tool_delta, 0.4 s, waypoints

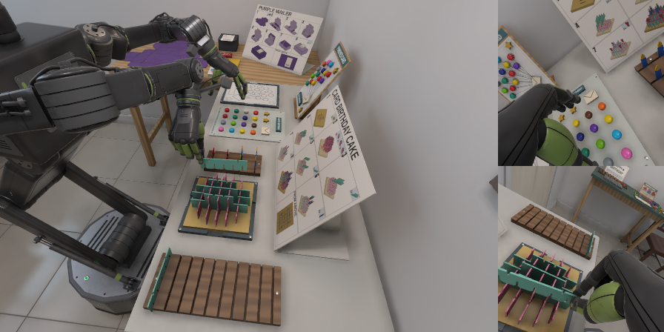R -111 451 480, 18 98 -10, -17 -7 -98, 0, tips 15 39 125, 17 52 126, 6 44 66, -10 42 58, -22 41 53. L -59 431 799, -1 100 -1, -99 -1 10, 96, tips 15 12 123, 21 -106 124, 4 -106 125, -13 -107 122, -28 -104 102. Base. Camera 591, 3 70 71, 100 -5 0

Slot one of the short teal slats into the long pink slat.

R490488538499500506500t501508497i502493497m500500500r500500500l500500500 L500500500 B500500500
